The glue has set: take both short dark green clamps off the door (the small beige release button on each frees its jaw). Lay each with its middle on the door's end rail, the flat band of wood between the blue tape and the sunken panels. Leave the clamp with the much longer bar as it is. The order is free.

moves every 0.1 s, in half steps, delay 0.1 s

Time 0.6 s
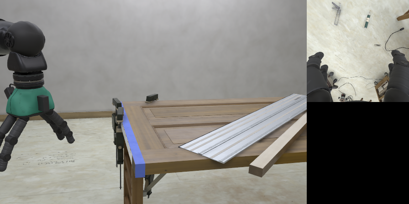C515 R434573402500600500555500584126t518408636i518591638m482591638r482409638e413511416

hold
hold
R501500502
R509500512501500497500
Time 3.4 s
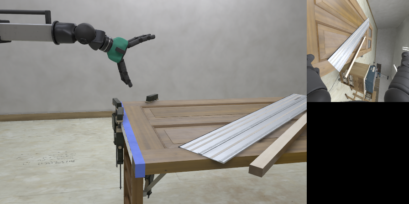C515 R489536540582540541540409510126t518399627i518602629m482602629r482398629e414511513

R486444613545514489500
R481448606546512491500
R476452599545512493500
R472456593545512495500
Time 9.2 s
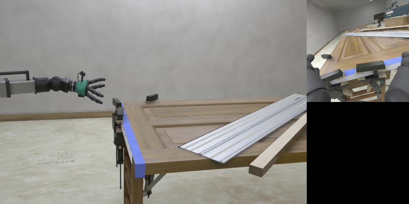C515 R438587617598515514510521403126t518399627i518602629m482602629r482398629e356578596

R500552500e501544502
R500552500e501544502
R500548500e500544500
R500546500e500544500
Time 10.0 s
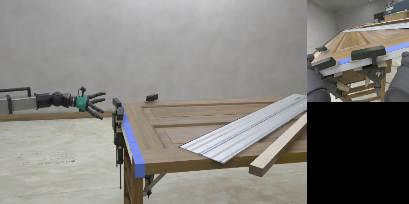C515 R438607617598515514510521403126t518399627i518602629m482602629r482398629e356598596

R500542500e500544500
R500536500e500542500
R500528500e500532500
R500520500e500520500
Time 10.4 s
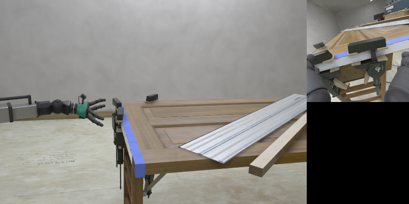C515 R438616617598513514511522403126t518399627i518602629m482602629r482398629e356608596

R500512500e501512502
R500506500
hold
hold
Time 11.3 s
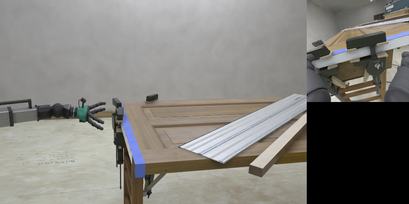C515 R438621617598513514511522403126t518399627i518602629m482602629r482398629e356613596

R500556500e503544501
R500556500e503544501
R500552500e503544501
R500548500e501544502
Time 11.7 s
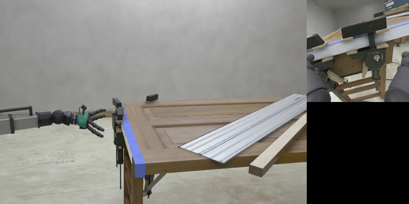C515 R438632617598515514510522403126t518399627i518602629m482602629r482398629e356622596

R500550500e501544502
R500548500e501544502
R500546500e501544502
R500540500e500544500
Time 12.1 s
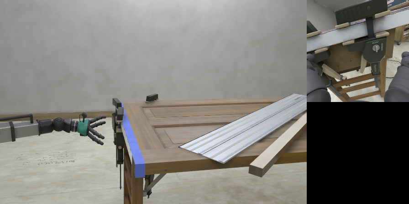C515 R438641617598515514510521403126t518399627i518602629m482602629r482398629e356632596

R500526500e500532500
hold
R500500500
hold
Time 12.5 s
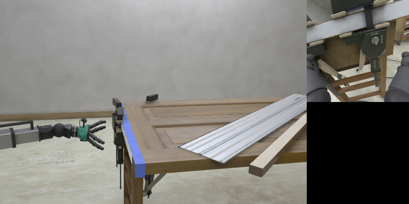C515 R438647617598513514511521403126t518399627i518602629m482602629r482398629e356639596

hold
Rt500502503i500498502m500498502r500502502
Rt500503504i500488510m500494505r500512510
Ri500487510m500494505r500515511
Ri500489508r500516511
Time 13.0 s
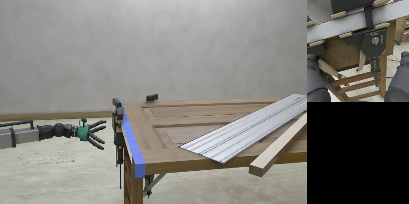C515 R438647617598513514511522403126t518400629i518600631m482601630r482400631e356639596

Rr500516510
Rr500517508
Rr500517508
Rr500513505
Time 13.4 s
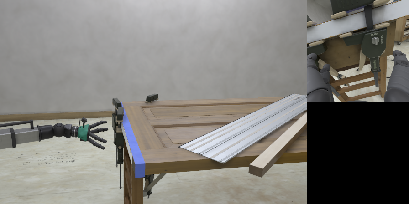C515 R438647617598513514511522403126t518402631i518589639m482597634r482420645e356639596

Rr500511503
Rr500508502
Rr500507501
Rr500507501
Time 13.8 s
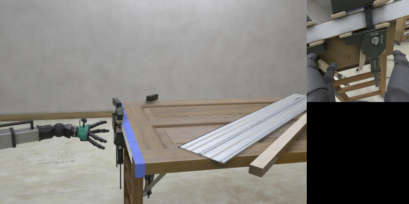C515 R438647617598513514511522403126t518402631i518589639m482597634r482436650e356639596

R502500499
R512500498r500506500
R522500491500502500500r500505500
R535500480500504500500r500505499
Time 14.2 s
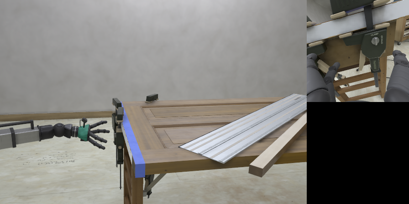C515 R439647617598513514511522403126t518402631i518589639m482597634r482443651e357639596

R543500473500506500500r500505499
R549502477r500505499
R551502487500502500500r500506499
R549500494r500506499
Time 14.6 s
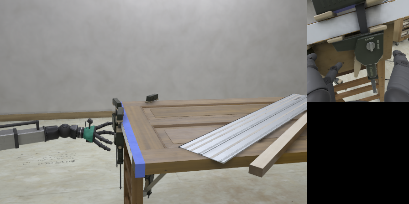C515 R448647613599513511508522403126t518402631i518589639m482597634r482450650e366639594

R543500500r500506499
R530500501r500506499
R518500502r500506498
Rr500505498
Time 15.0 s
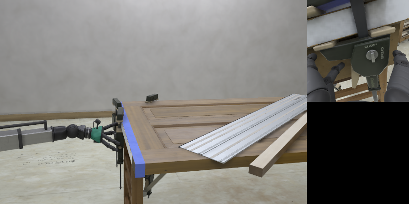C515 R457647612599513510507522403126t518402631i518589639m482597634r482457649e374639595

R502500499
hold
Rr500501500
Rt500513509i500485508m500501498r500504500
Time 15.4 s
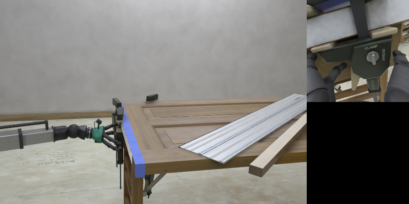C515 R458647612599513510507522403126t518402631i518589639m482597634r482462647e375639595

Ri500484507m500500498r500505500
Rt500512508i500485506m500500499r500505500
Rt500509505i500495502m500497501r500505500
Rt500502501i500501500m500495503r500505500
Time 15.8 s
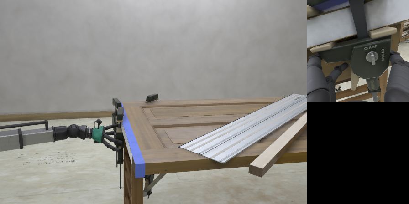C515 R458647612599513510507522403126t518415640i518577645m482596633r482467647e375639594

Rr500505500
Rm500495503r500505500
Rm500496503r500505500
Rm500494504r500505500
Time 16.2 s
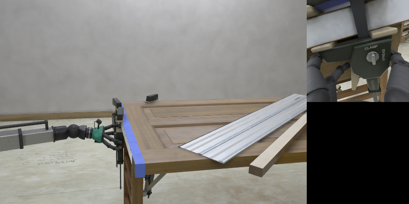C515 R458647612599513510507522403126t518415640i518580644m482591636r482472647e375639595

Rm500495504r500505500
Rt500502501m500495504r500505500
Rm500495503r500501499
Rm500494504
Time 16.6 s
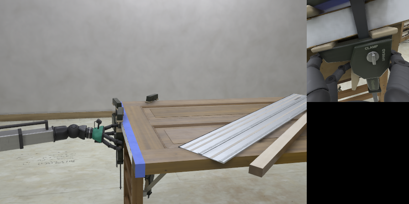C515 R458647612599513510507522403126t518415640i518580644m482585640r482476647e375639595

Rm500494504
Rt500521509i500487505m500491504r500511498
Rt500534511i500467509m500472508r500527490
Rt500546510i500448508m500453509r500540480
Rt500546508i500443506m500448508r500541477
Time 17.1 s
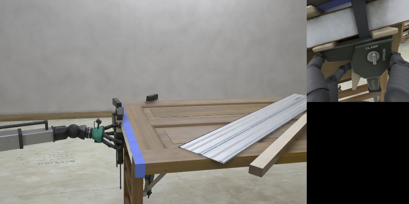C515 R458647613599513511508521403126t518420643i518577645m482580643r482479646e375639595

Rm500454507r500540477
hold
hold
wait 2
R500508500501502504500m500455507r500538478
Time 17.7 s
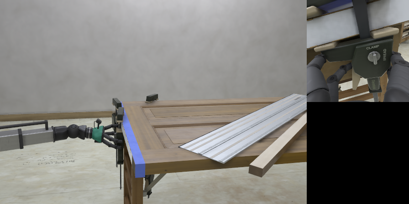C515 R458647612599513510508521403126t517422643i518574644m482576644r482481646e375639595

R497514499501502508500
R496520500500500511500
R493520498500500511500
R496516500t501542507i499446506m499456507
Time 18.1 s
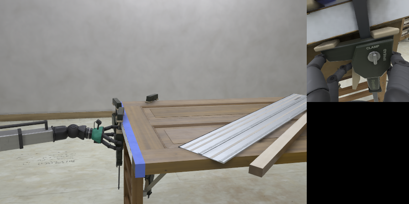C515 R457649612598517510506521402126t517422643i518574644m482576644r482481646e375639595

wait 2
Rt501541507i499445506m499456507r499538479
Rt501538507i499450507m499461507r499533483
Rt502529507i499463508m499474506r499525489
R502504499t502521507i499475508m499487505r499516495
Rt501517506i499481507m499493503r499511497
R502502499498500501500t501515506i499484507m499497502r499508498
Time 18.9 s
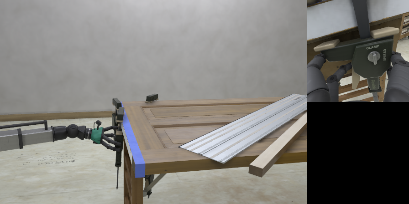C515 R457650612598518510506521402126t518421643i518576644m482577644r482480647e374639595

R502498499493500498500t501514506i499486506m499497501r500506498
R504494500488500496500t500513505i499487505m500497501r500504498
R505492502483500494500t500512504i499488505m500496501r500503498
R505488502478500493500t500510504i500489505m500497502r500503499
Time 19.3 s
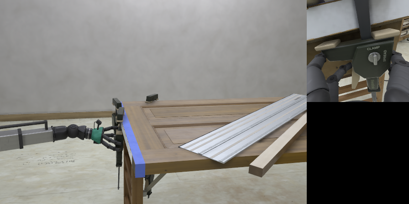C515 R457649612598517509506516402126t519422644i518579643m482583641r482479647e375639595

R506488500478500493500i500491504m500498501r500502499
R506490500483498494500t500506503i500491504m500499501
R504494500490498497500i500492504r500502499
R503498501496500500500t500505502
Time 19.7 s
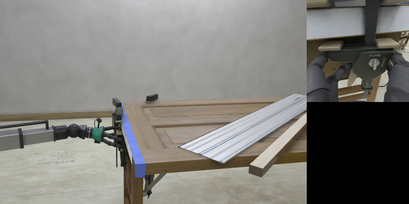C515 R458647612599512507507502400126t518425645i518580643m482580643r482479646e375639596

hold
Ri500491504
Rt501507502i500482507m500496501r500507498
Rt501515504i500465510m500481506r500519493
Rt501528505i500446509m500463508r500532485
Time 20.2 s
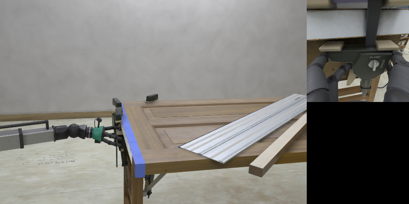C515 R458646612599512507507501400126t518426645i518581643m482578644r482480646e375639596

Rt501536505i500435505m500453506r500540477
hold
R501498504500498500500i500443506
R501494504499498498500
R496494501499500498500
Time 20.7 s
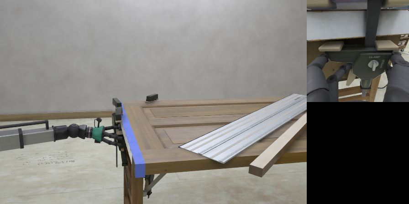C515 R458646612599511507507501400126t518427645i518576644m482573645r482481646e375639596

R487496501499500498500
R470498501
R454498498t501534505i499442505r500539478
R443498496
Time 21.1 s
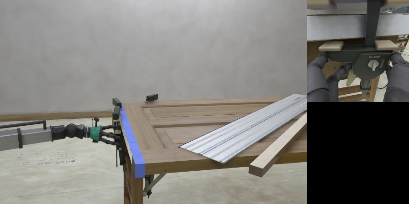C515 R454645612599510507507501400126t518426645i518576644m482573645r482481646e372639596

R440498495
R449498496
R463498499t501533505r500539479
R481498501
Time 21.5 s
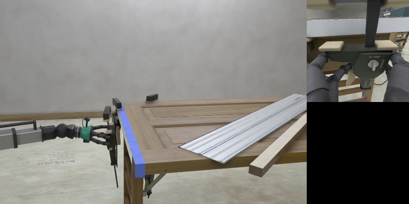C515 R442645611599510507507501400126t518426645i518576644m482573645r482480646e361639594

hold
hold
hold
R499496498t501532505i499441505r499538480
R499490498
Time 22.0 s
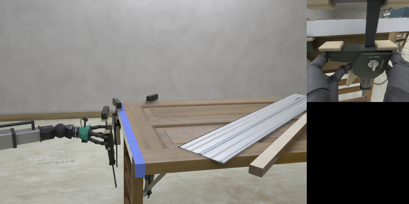C515 R441645611599510507507501400126t518426645i518576644m482573645r482480646e358639594

R500482500e500484500
R500476500e500478500
R500470500t501531506i499441506r499538481e500472500
R498464501e500466500
